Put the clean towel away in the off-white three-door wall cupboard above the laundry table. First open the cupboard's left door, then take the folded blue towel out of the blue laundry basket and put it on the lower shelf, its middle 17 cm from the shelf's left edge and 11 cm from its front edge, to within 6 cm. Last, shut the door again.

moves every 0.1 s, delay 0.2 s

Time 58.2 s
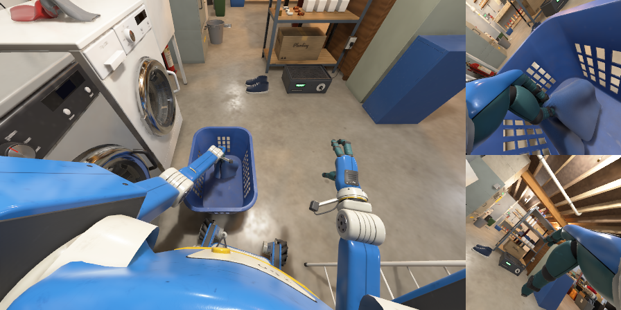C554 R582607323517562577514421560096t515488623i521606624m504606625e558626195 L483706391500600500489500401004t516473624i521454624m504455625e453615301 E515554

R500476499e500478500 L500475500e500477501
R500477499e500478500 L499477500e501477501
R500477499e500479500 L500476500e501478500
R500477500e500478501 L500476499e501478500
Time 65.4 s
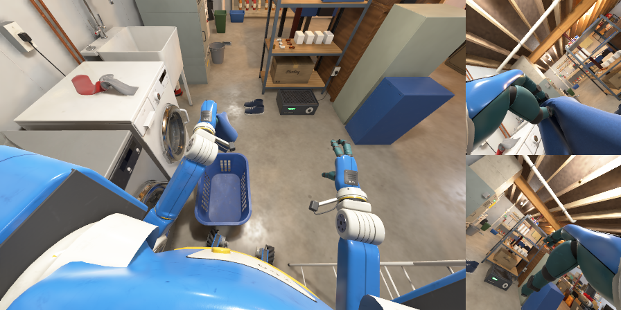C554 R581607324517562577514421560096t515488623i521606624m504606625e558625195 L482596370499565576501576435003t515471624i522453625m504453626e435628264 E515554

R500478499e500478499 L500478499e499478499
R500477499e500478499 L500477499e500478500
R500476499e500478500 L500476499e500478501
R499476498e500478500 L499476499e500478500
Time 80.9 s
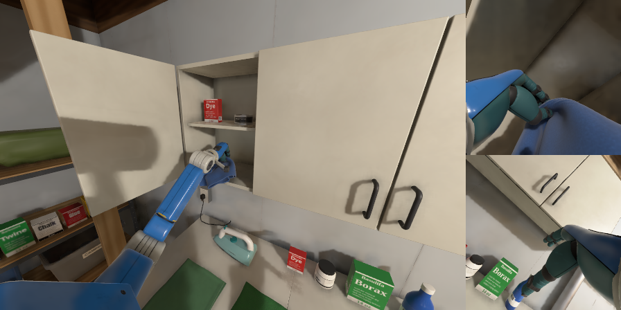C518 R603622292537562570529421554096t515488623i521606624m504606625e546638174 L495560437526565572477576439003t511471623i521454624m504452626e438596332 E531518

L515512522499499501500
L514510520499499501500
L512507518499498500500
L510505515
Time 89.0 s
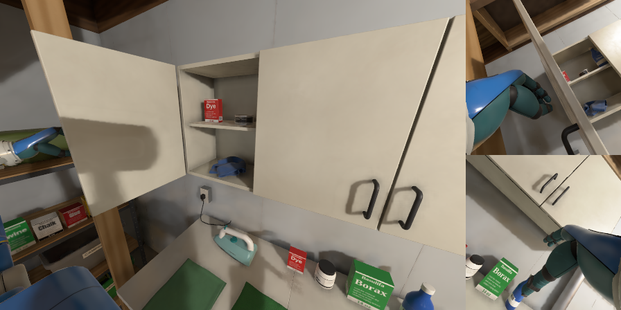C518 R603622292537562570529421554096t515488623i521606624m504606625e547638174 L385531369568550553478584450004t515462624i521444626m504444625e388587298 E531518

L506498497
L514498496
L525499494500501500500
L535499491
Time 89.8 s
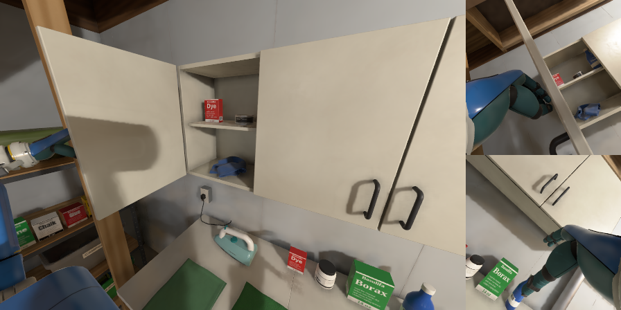C518 R603622292537562569529421554096t515488623i521606624m504606625e547638174 L402532366569550552477584450003t515462624i521445625m504444625e391595297 E531518

L555499493e507514497
L554499498500499500500
L554499504500497500500
L554499508501496500500
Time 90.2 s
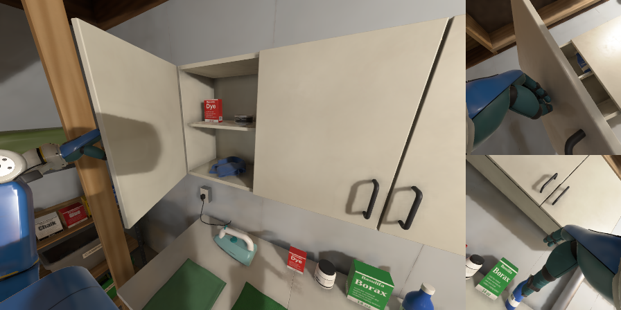C518 R603622292537562569529421554096t515488623i521606624m504606625e546638174 L424532363569550552477583450003t515462624i521445625m504444625e394602296 E531518

L553499512501495499500
L553499514500495500500
L552498516500495500500
L549498517501494500500
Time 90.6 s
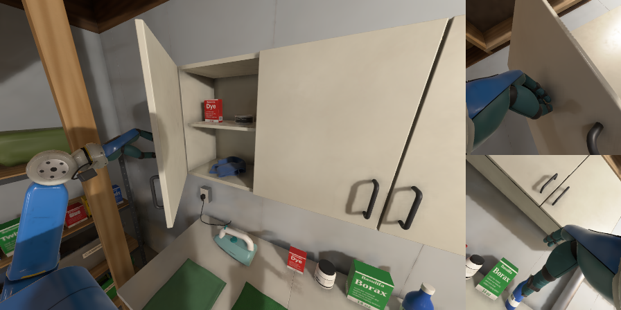C517 R603622293537562570529421554096t515488623i521606624m504606625e546638174 L446532367566550556480584449003t515462624i521445625m504444625e396604297 E531518

L546498519501493500500
L544498521500493500500
L543498521500493500500
L540499521501494500500e519490528
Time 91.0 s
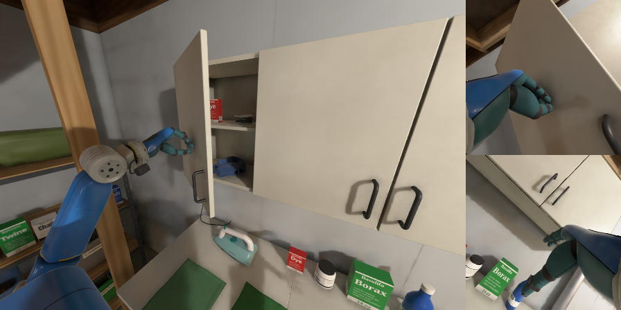C517 R603622293537562570529421554096t515488623i521606624m504606625e546638174 L466532376560551562484583447003t515462624i521445625m504444625e398599304 E531518

L536499520501494500500
L532498519500493499500
L527497515500494499500
L522498513500495500500
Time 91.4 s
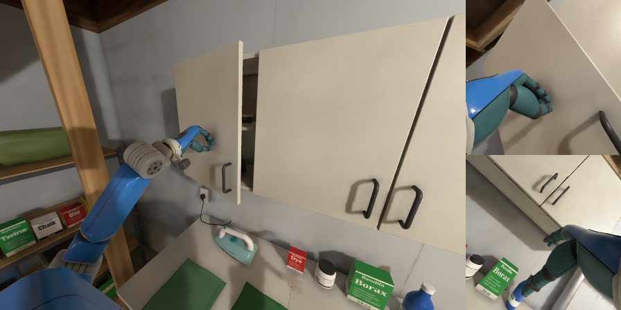C518 R603622293537562569529421554096t515488623i521606624m504606625e546638174 L482532385555550567489584446003t515462624i521445625m504444625e404593315 E531518

L517499512501496500500
L514498510501497500500
L510498508
L508498506
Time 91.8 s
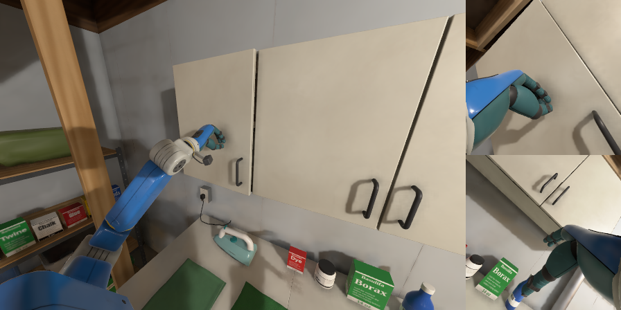C518 R603622292537562570529421554096t515488623i521606624m504606625e546638174 L490532391550550571493584446003t515462624i521445625m504444625e412591323 E531518

L505499504
L503498501
hold
hold
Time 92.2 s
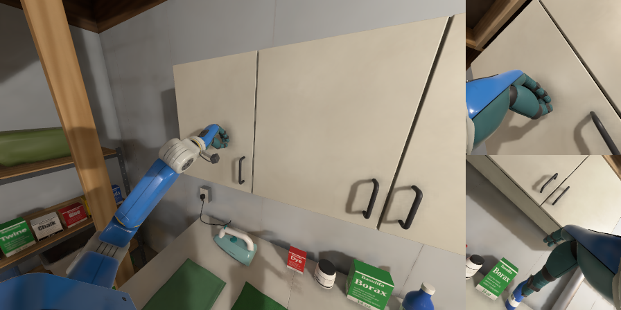C518 R603622292537562570529421554096t515488623i521606624m504606625e546638174 L493532395550550571494584446003t515462624i521445625m504444625e415590325 E531518

hold
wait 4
Le490492497
Le479479494
Le471468491
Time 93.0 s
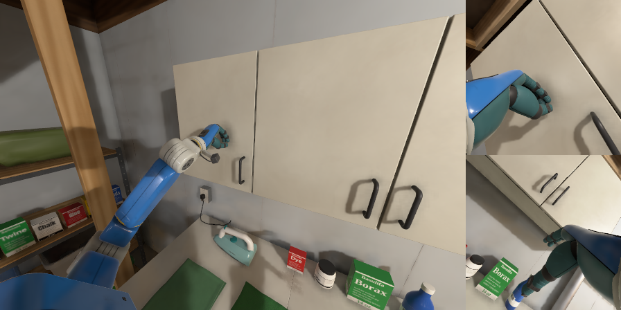C518 R603622292537562570529421554096t515488623i521606624m504606625e546638174 L493532395550550571494584446003t515462624i521445625m504444625e416590325 E531518

Le472464490
Le475463489
Le478461488
Le480461487
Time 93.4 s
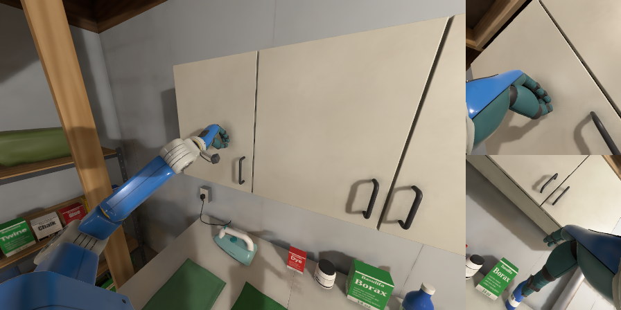C518 R603622292537562570529421554096t515488623i521606624m504606625e546638174 L493532395550550571494584446003t515462624i521445625m504444625e403575321 E531518

Le483461487
Le488460487
Le490459486
L499499497t500508501i500492500m500492500e492466486
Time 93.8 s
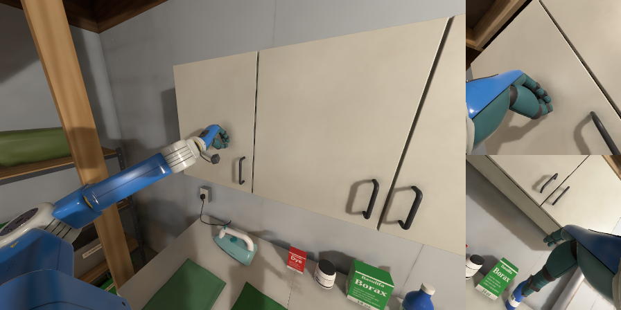C518 R603622292537562570529421554096t515488623i521606624m504606625e546639174 L493532395550550571494584446003t515462624i521445625m504444625e398563317 E531518

L498500494500500501500t500520501i500480500m500480500e494476488
L498504489500501502500t500530500i500473500m500475500
L497508481500502503500t500525500i500475500
L495514474500502504500i500481499m500485500
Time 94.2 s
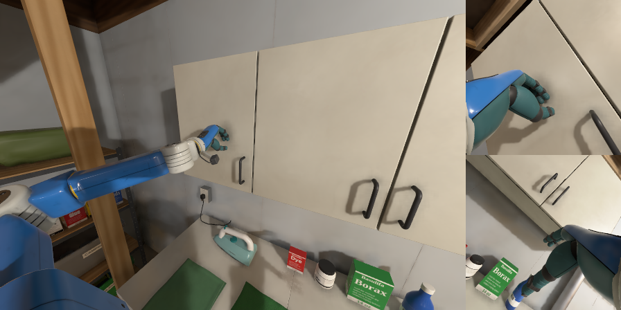C518 R603622292537562570529421554096t515488623i521606624m504606625e546638174 L493533393549550571492584446039t515480625i521427626m504426625e393548310 E531518

L495522469501501505500i500492500
L495530467501501505500i500498500
L499539470500502505500i500501500
L503547474500502505500e493532489
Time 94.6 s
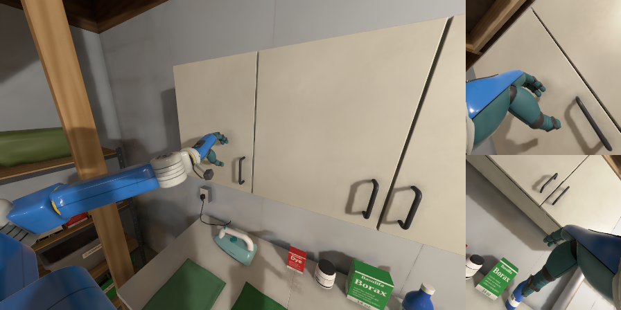C517 R603622293537562570529421554096t515488623i521606624m504606625e546638174 L490542382548553570486583447070t515495625i521410626m504411625e388558306 E531518

L506553478500501505500
L508556479499501505500
L510557479499501505500
L510553479499501504500e501532492
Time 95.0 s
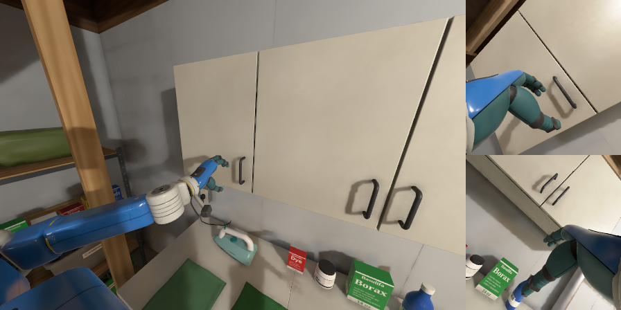C517 R603622293537562569529421554096t515488623i521606624m504606625e546638174 L492564373545556569479582447070t515496625i521411625m504411625e386573301 E531518

L510543482500501503500e501513497
L509531486500502502500e503514497
L508526489500502502500e511551486
L508525489499501502500e521578474
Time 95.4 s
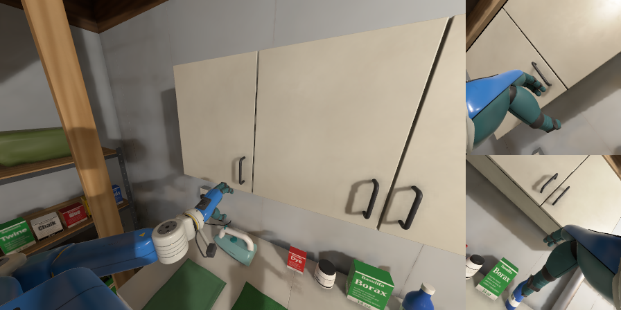C518 R603622293537562569529421554096t515488623i521606624m504606625e546638174 L495582367544558569475581447070t515496625i521411625m504411625e387581300 E531518

L506516492e520558479
Le509522491
hold
hold
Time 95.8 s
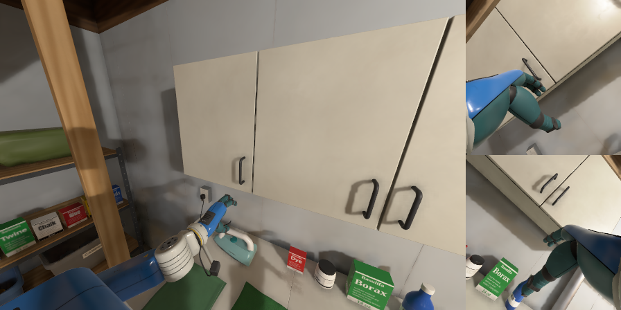C517 R603622293537562570529421554096t515488623i521606624m504606625e546638174 L498590363543559568473580447070t515496625i521411625m504411625e393604292 E531518

hold
hold
hold
hold
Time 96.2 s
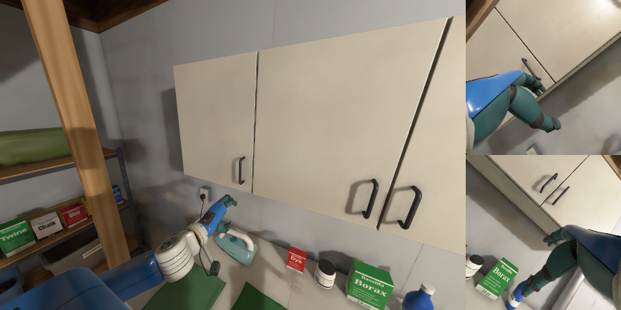C517 R603622293537562570529421554096t515488623i521606624m504606625e546638174 L498590364543560568473580447070t515496625i521411625m504411625e394605292 E531518

hold
hold
hold
hold
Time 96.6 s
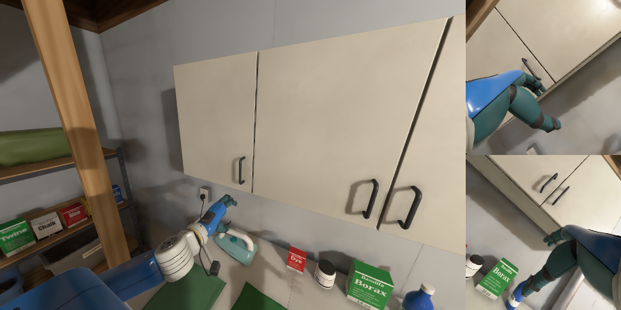C517 R603622293537562570529421554096t515488623i521606624m504606625e546638175 L498590364543560568473580447070t515496625i521411625m504411625e394604292 E531518

hold
hold
hold
hold
L500499498
done
